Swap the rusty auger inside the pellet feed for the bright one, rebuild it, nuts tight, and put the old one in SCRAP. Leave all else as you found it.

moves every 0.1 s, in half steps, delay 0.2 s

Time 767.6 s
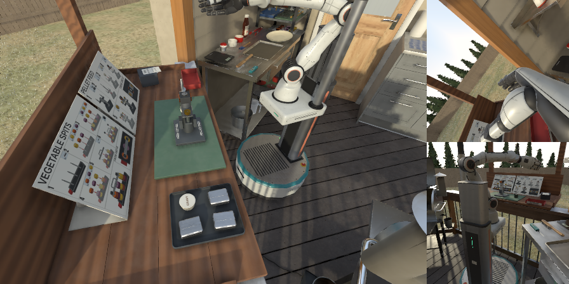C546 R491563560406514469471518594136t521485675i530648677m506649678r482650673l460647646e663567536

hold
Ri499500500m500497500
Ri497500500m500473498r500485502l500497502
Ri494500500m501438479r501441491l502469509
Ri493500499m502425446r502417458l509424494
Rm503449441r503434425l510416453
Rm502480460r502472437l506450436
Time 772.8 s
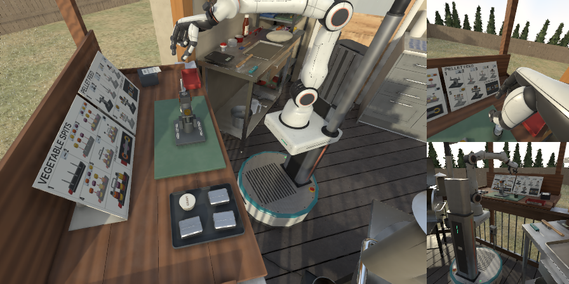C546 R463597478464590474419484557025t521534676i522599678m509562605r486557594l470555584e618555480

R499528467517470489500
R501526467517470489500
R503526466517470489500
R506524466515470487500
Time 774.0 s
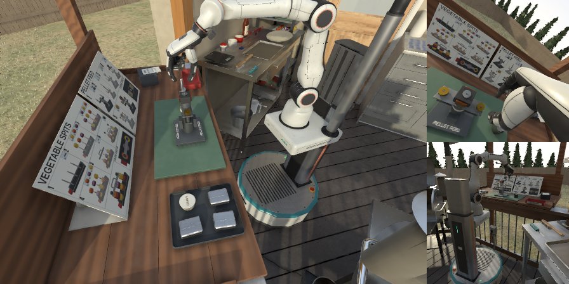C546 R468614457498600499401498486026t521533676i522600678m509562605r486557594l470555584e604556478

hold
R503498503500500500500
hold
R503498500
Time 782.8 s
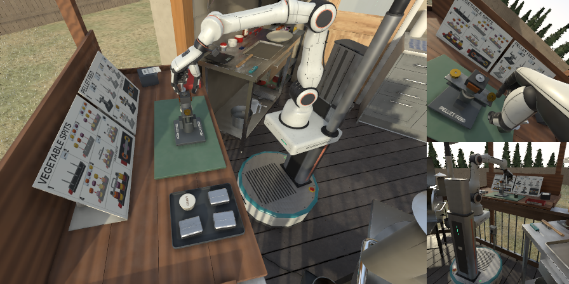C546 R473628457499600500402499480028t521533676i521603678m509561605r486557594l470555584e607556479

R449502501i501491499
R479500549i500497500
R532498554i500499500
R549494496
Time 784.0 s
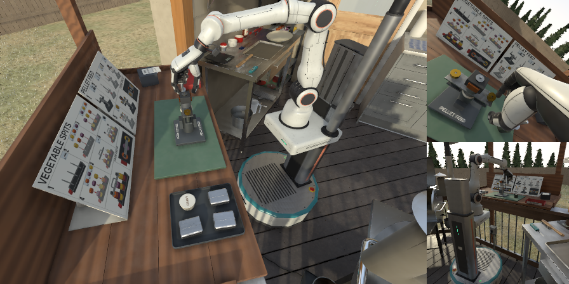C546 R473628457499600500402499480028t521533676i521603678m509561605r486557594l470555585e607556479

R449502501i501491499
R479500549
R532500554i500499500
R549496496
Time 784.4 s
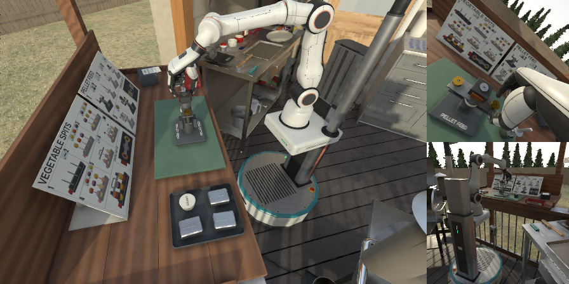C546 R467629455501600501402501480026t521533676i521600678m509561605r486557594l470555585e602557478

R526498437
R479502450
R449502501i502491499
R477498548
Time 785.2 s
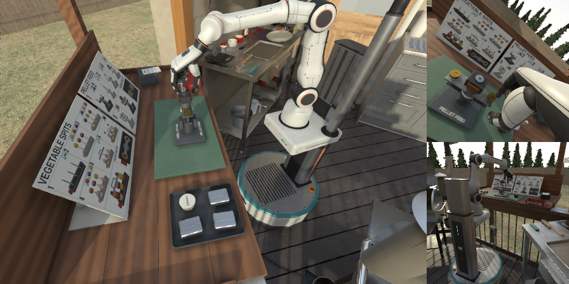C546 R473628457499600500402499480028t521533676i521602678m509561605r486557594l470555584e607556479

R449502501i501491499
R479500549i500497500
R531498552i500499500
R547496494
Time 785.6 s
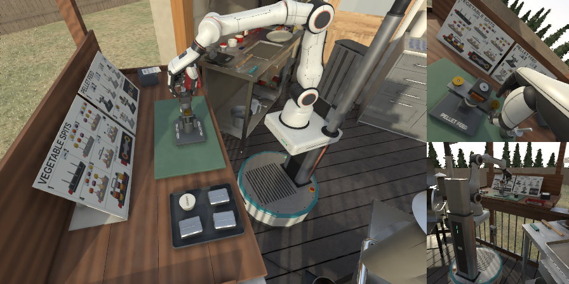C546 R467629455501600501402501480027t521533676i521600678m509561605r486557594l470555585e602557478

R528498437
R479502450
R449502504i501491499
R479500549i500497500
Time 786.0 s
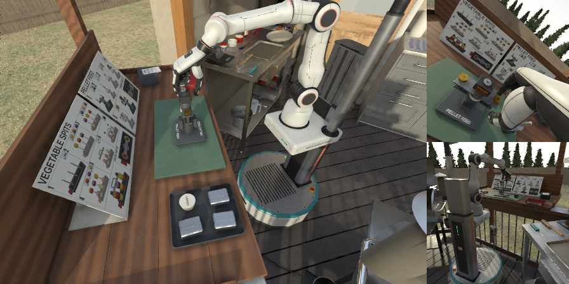C546 R470628451500600501402500480027t521533676i521601678m509561605r486557594l470555584e605556478

R531500552i500499500
R547494494
R527496438
R479502450
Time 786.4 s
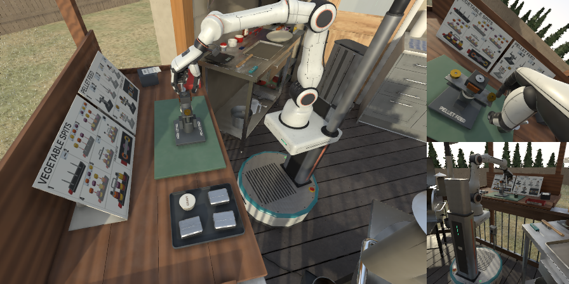C546 R473628457499600500402499480028t521533676i521603678m509561605r486557594l470555584e607556479

R450502503i501491499
R479500549
R531498552i500499500
R547496497
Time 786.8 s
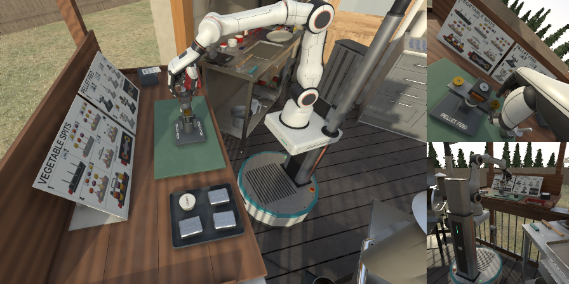C546 R467629455501600501402501480026t521533676i521600678m509561605r486557594l470555585e602557478

R528498437
R489502449
R464502494i501491499
R466500518
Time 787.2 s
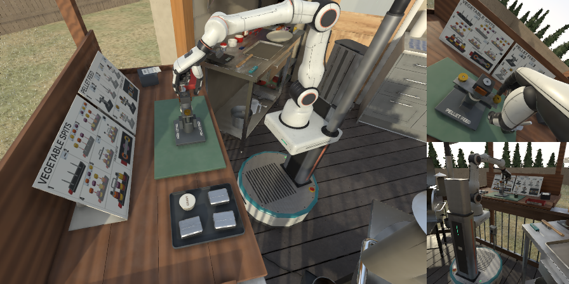C546 R471628451500600501402500480027t521533676i522601678m509561605r486557594l470555584e606556478

Ri500499500
hold
hold
hold
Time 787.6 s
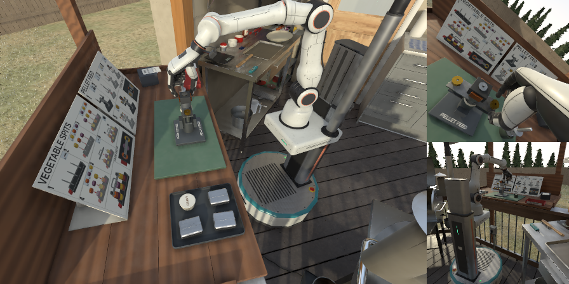C546 R468628453500600500402500480027t521533676i522600678m509561605r486557594l470555584e602557478

hold
R519498529
R534498547498500501500
R536496499
R522498440
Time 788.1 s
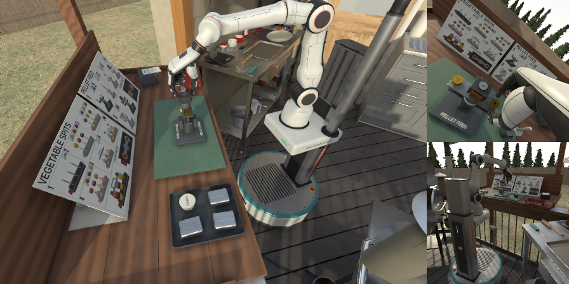C546 R470629456500600501402500480027t521533676i522600678m509561605r486557594l470555585e606556479

R480500451
R450500503i501492499
R479500549
R532500554i500499500
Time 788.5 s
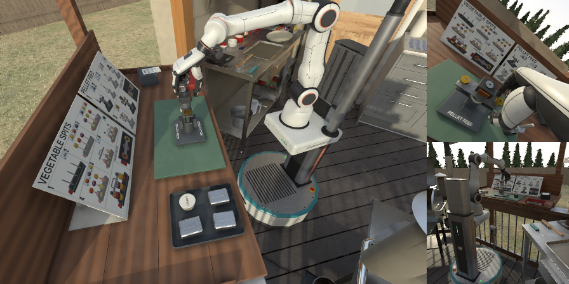C546 R468628452499600500402499480027t521533676i522600678m509561605r486557594l470555584e602557478

R550496497
R528496437
R478502448
R449502504i501491499
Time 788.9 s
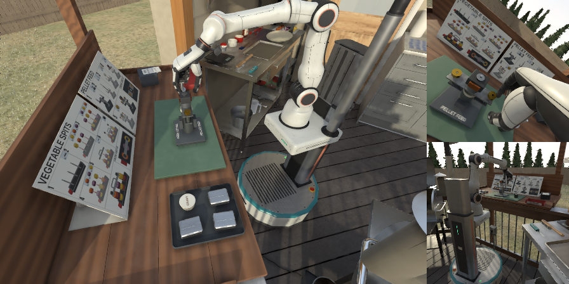C546 R473628455498600499402498480030t521533676i520607679m509562605r486557594l470555584e608556478

R479500549
R532498554i500499500
R549494496
R528496437
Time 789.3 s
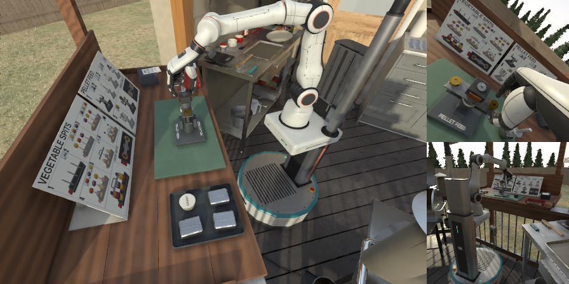C546 R470629458500600500402500480026t521533676i522600678m509561605r486557594l470555584e605556479

R479502450
R450502503i501491498
R479500549i500498499
R529500554
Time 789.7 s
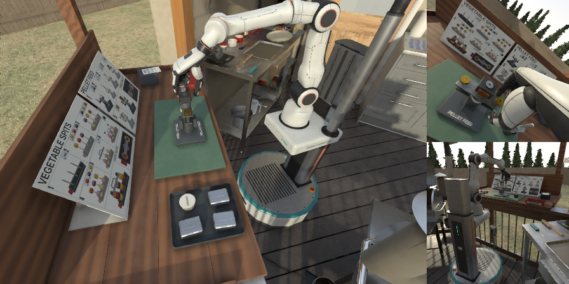C546 R468628452499600500402499480026t521533676i522600678m509561605r486557594l470555584e602557478

R547494494
R527496436
R479502450
R449504504i501491499
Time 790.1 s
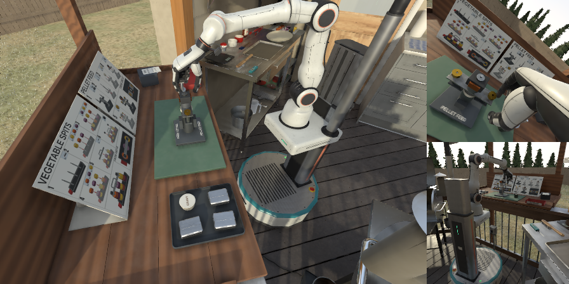C546 R473628452499600499402498480030t521533676i521607678m509562605r486557594l470555584e608556478

R479500549i500498500
R532498554
R549494496
R528498437
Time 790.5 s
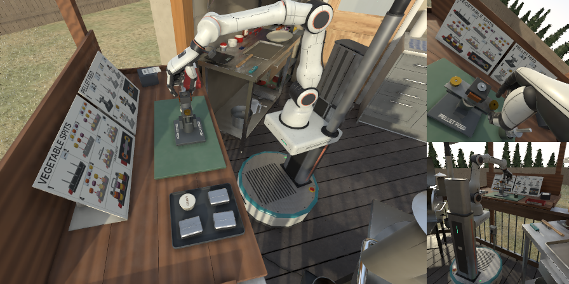C546 R468629457500600500402500480026t521533676i522600678m509561605r486557594l470555585e605556479

R489504449
R463504500i501492499
R466500518
R486500509i500499500
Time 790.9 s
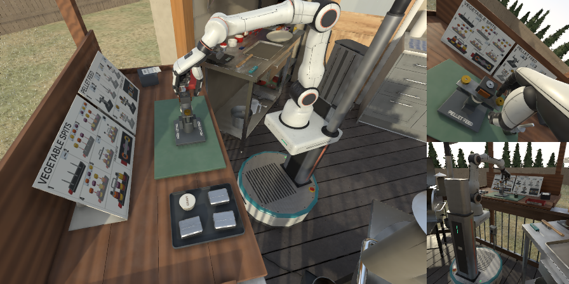C546 R469628451499600500402499480027t521533676i522600678m509561605r486557594l470555584e604556478

hold
hold
hold
Ri499500500
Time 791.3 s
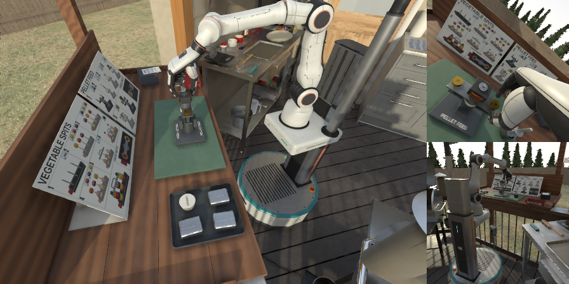C546 R468628452500600500402499480027t521533676i522600678m509561605r486557594l470555584e602557478

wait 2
Rt500505500i500495500
Rt500510500i500490500
Rt500511500i500488500
Rt500510500i501488500
Rt500500499i500499499
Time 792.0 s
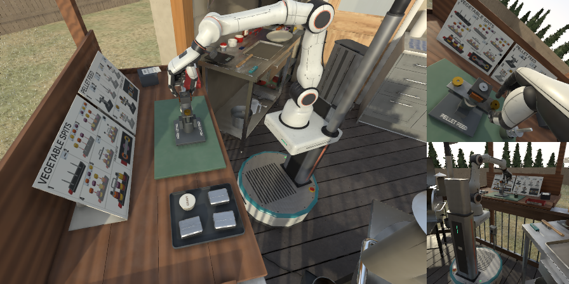C546 R468628452499600500402499480016t521540676i521594678m509561605r486557594l470555584e602557478

Rt501504498i501497498m500500498r500500497l500500498
Rt501510497i501492497m500500495r500500496l501500496
Rt501512497i501490497r500500496
R501484502t501513497i501489497m500500495r500500496l501501496
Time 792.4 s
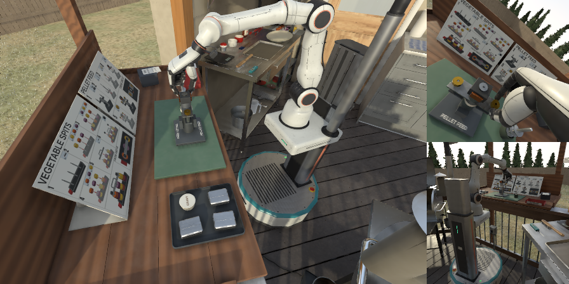C546 R468628452500600500402499480011t522542676i522588677m509562604r486557592l470556583e602557478

R503462500t501509498i501494498m500500496r500500496l501501496
R518452500t500507499i501495499m500500496r500501496
R549458496t500504499i500497499m500500496r500501496l500501497
R577470486m500500496r500501496l500501497
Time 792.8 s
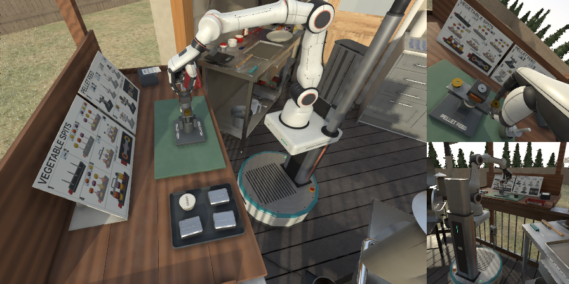C546 R468624452499600500402499480010t522544676i522587677m509562598r486557587l470557578e604556478

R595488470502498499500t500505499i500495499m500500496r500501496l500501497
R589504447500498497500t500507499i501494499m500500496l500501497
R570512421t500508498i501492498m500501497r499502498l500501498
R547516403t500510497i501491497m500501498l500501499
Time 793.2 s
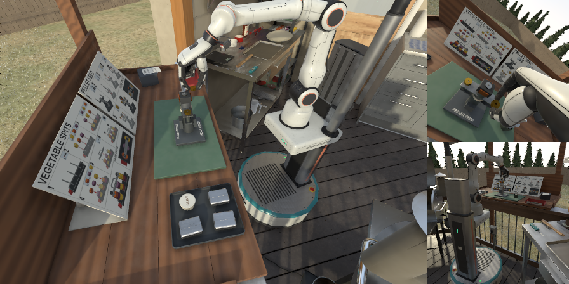C546 R484619447499600500402499480010t522543676i522588677m509562592r486558582l469558574e620555480

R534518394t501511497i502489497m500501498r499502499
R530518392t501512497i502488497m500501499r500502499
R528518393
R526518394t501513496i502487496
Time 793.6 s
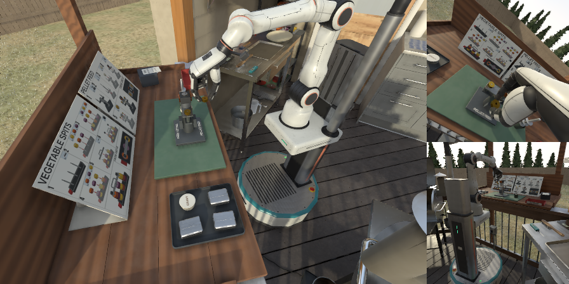C546 R494622427499600501402500480010t522544676i522587677m509564589r485560580l469559573e620555481

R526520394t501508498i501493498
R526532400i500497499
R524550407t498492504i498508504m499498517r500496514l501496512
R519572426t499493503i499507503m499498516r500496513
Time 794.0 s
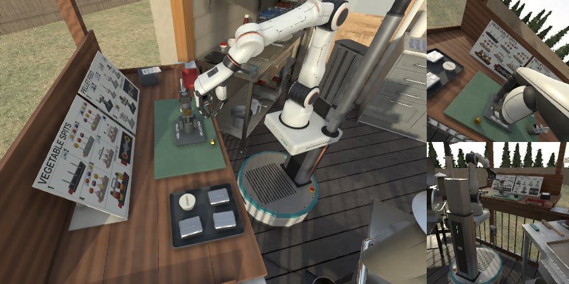C546 R500628401500600501402500480000t523557673i524576674m509564589r486561580l469559572e613555476

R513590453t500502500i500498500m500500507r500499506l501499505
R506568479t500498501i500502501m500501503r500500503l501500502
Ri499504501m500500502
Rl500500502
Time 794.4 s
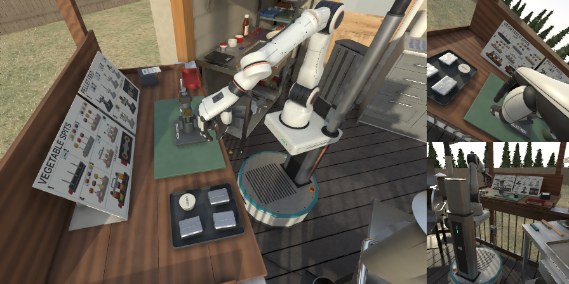C546 R503644389500600501402500479000t522553675i523579677m509562603r486558591l470556582e608556470

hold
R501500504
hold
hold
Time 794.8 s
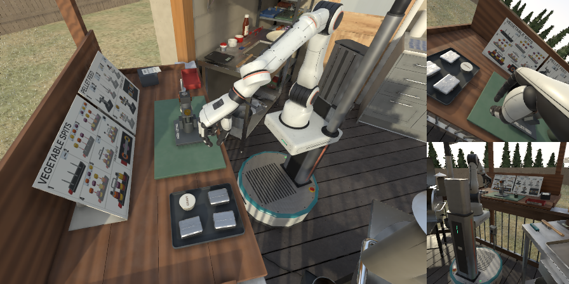C546 R503644389500600500402500479002t521549677i522584678m509562605r486557594l470556584e608556470

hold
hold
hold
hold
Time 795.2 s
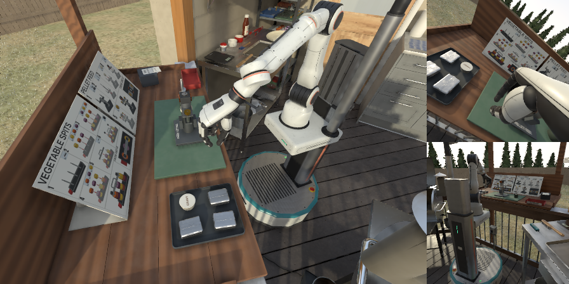C546 R503644389500600500402500479002t521549677i522584678m509562605r486557594l470556584e608556470

R531498497502502499500t500495500i499505500
R565496493503504500500t500490500i499510500
R593494490504506499500t500485500i499515500
R606494487506506498500t500485500i499516500
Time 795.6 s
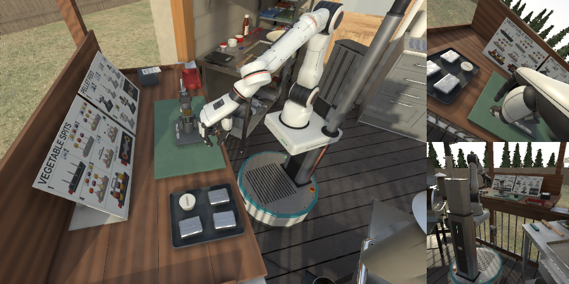C546 R507644388501600501402501480007t521546677i522586678m509562605r486557594l470556584e611556472

R612494487506506498500
R612494487507506496500t500495500
R612498487506506495500
R612506487508508494500
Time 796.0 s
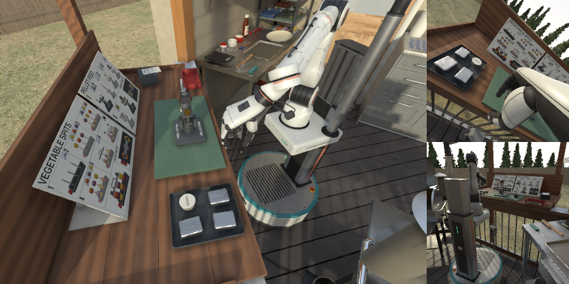C546 R533643385500600505401501486032t521530677i521604678m509562605r486557594l470556584e617555479

R610520491509510492500
R604536494510510494500
R592558501512512493500
R578578506512514493500
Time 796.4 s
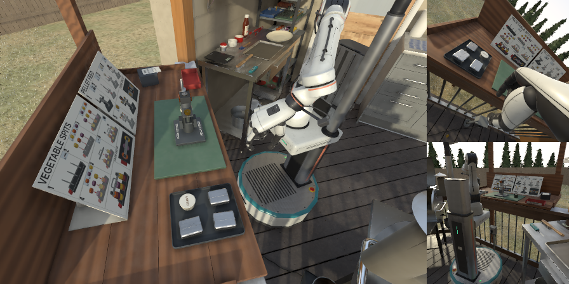C546 R554646383502600509400502492033t521529677i521604678m509562605r486557594l470556584e618555480

R559592511512514493500
R543604517515514493500
R528606518513514494500
R522608520512516493500
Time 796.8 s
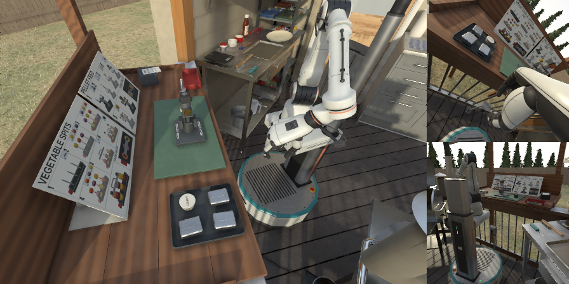C546 R569663385506598518400505503033t521529677i521604678m509562605r486557594l470556584e616556469

R518608521510516494500
R512608521512514495500
R510608521512514495500
R505606522512516495500
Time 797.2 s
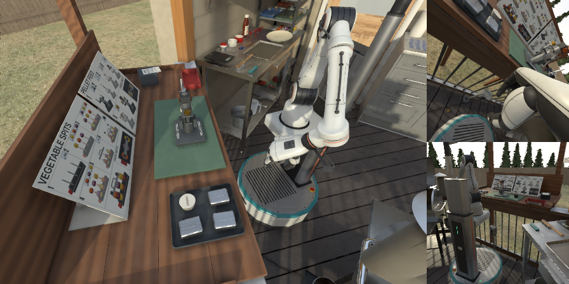C546 R574687390512596527401508515033t521529677i521604678m509562605r486557594l470556584e613560452

R501608523513518497500
R495608522513518497500
R492608522513518497500
R489608525513518497500
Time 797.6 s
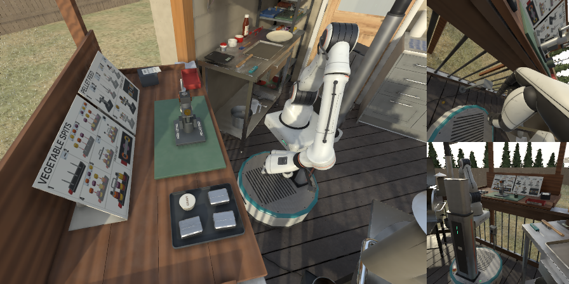C546 R575714395519591536405508530033t521529677i521604678m509562605r486557594l470556584e609570432

R486606524512518495500
R485606526512518495500
R484608524513518497500
R484608524513518497500
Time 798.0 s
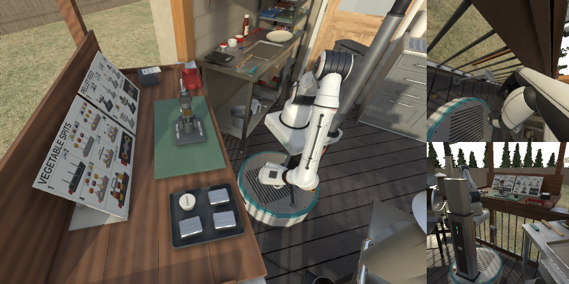C546 R573737401528586543411507544033t521529677i521604678m509562605r486557594l470556584e600587414

R485608526513518497500
R485608526513518497500
R486608524513518497500
R486602524513516497500
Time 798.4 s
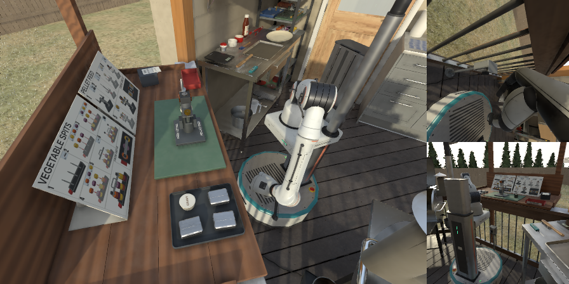C546 R570761406537579548418503557033t521529677i521604678m509562605r486557594l470556584e591612402

R488584520509514498500
R492558515504510499500
R496528508
R500508503
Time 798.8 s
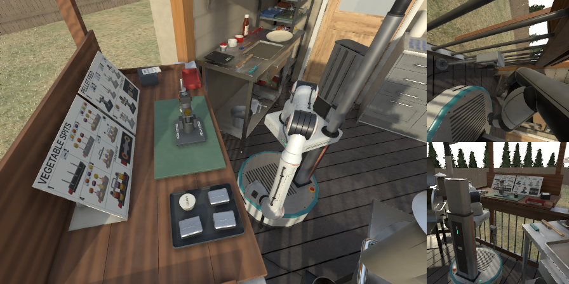C546 R568779411544574551425500566033t521529677i521604678m509562605r486557594l470556584e584633398

R500498500498500501500
hold
R500498500
hold
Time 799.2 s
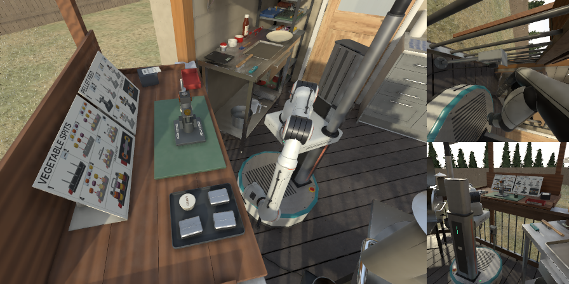C546 R568780411544574550425500566033t521529677i521604678m509562605r486557594l470556584e584635398

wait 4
R498498501
hold
hold
hold
Rt500498500i500502501
Rt500489502i500513503
Rt500474502i500526502
Rt500464499i500535498
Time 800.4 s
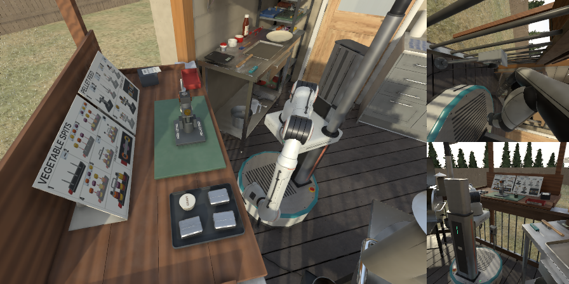C546 R568780411544574550425500566039t521525677i521610679m509562605r486557594l470556584e584634398

Rt501469496i501528495
hold
Rt500493498
hold
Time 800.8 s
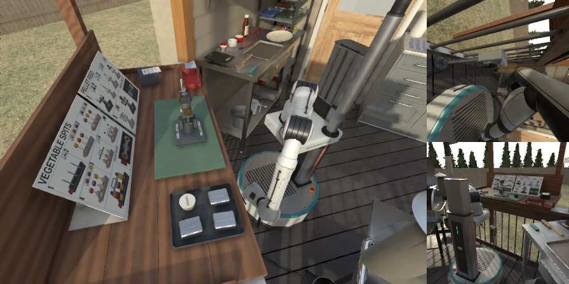C546 R568780411544574550425500566094t522487675i522643678m509562605r486557594l470556584e584634398

hold
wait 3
R503514503498498501500t500507502i499501500
R504532505497496503500t500514502i499496500
R502538506495496504500t500517501i500490500
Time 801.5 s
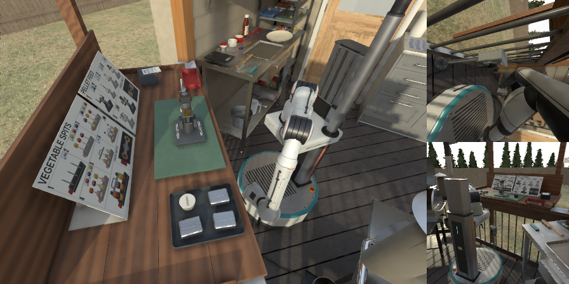C546 R568781411544575550425500566094t521486675i522642678m509562605r486557594l470556584e584635398

R502536506495498504500t500512500i500489500
R502536506495498504500t500510500i500491500
R502538506495496504500t500512500i500490500
R502536506494496502500t500512500i500490500
